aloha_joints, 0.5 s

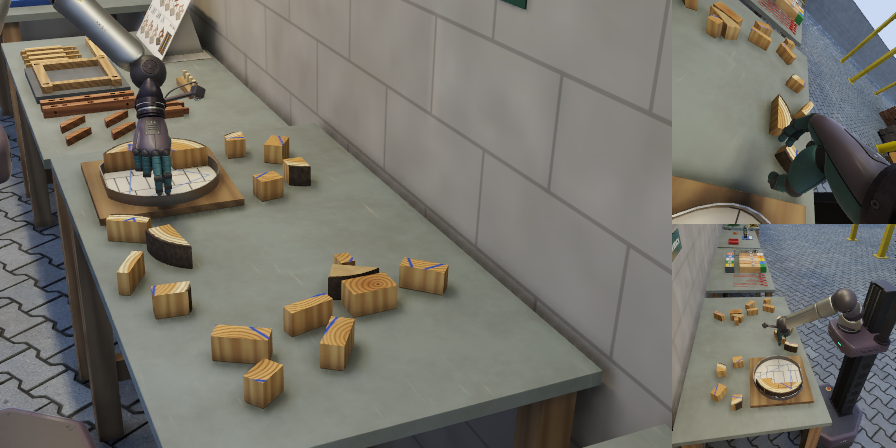R joints -43 57 -55 110 11 43 99, 438 -112 106, -1 -2 -100, -32 -95 2, 49, tips 15 15 124, 24 79 126, 7 79 125, -10 40 66, -22 39 59. Torso joints 770. Base. Camera -123 -1878 892, 44 79 -44, 88 -48 1
[-0.746, 0.998, -0.960, 1.923, 0.197, 0.752, 1.720, 0.51, 0.015, 0.015, 0.124, 0.024, 0.079, 0.126, 0.007, 0.079, 0.125, -0.010, 0.040, 0.066, -0.022, 0.039, 0.059, 0.770, 0.000, 0.000, 0.000]

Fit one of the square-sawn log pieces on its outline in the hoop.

[-0.284, 1.025, -0.944, 1.826, 0.183, 0.599, 1.478, 0.51, 0.015, 0.015, 0.124, 0.024, 0.079, 0.125, 0.007, 0.079, 0.125, -0.010, 0.040, 0.065, -0.021, 0.040, 0.058, 0.770, 0.000, 0.000, 0.000]
